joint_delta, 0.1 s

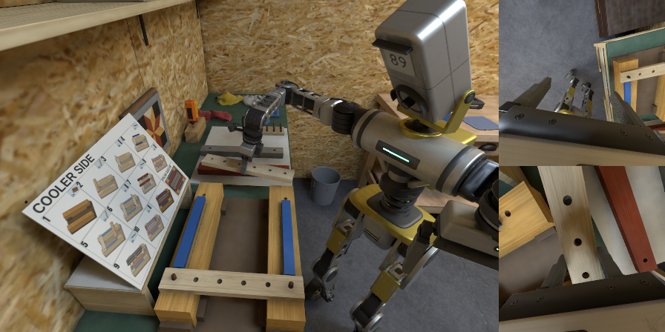R joints 83 89 -81 125 81 -91 86, 343 -395 164, 11 -13 -98, -77 -63 0, 55. L joints 136 53 -104 98 -60 109 -106, 387 263 389, 0 0 -100, 46 -89 -1, 110. Torso joints 465. Base. Camera 729 268 737, -41 -69 -60, -85 52 -1

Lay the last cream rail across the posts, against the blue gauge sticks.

R497452504492495495503486 B500500500
